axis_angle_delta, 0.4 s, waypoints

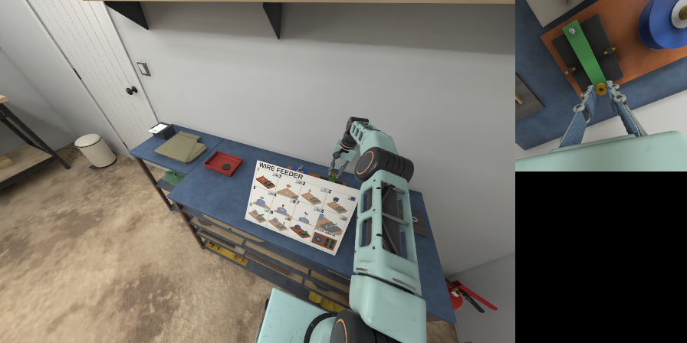R 730 24 893, 1 1 -100, 22 98 1, 26. Base. Camera -5 165 1542, 65 26 -71, 37 -93 0

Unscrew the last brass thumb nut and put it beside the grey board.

position: 0.0 0.0 0.4; rotation: -0.24 -0.17 -0.96 0.2; gripper: 0.0
base: 0.0 0.0 0.0
